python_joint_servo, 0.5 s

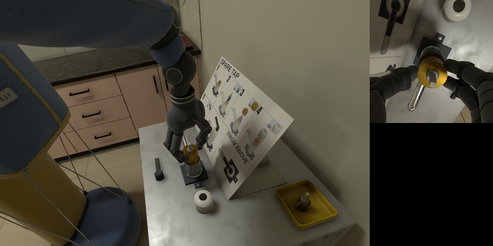R joints 123 31 -126 110 -65 20 -49, 728 -171 118, -1 0 -100, -83 -56 1, 36, tips 0 -30 176, 15 28 178, -15 29 178. Torso joints 636. Base. Camera 768 -580 561, -8 77 -63, 99 1 -12
arm.servo_j([2.148, 0.549, -2.197, 1.927, -1.126, 0.356, -0.861])
arm.gripper.move(0.036)
arm.move_thumb(0.000, -0.030, 0.176)
arm.move_index(0.015, 0.028, 0.178)
arm.move_middle(-0.015, 0.029, 0.178)
torso.move(0.636)
base.move(0.000, 0.000, 0.000)

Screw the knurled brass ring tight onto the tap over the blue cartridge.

arm.servo_j([2.149, 0.550, -2.196, 1.927, -1.127, 0.356, -0.861])
arm.gripper.move(0.021)
arm.move_thumb(0.000, -0.013, 0.170)
arm.move_index(0.015, 0.014, 0.174)
arm.move_middle(-0.015, 0.015, 0.174)
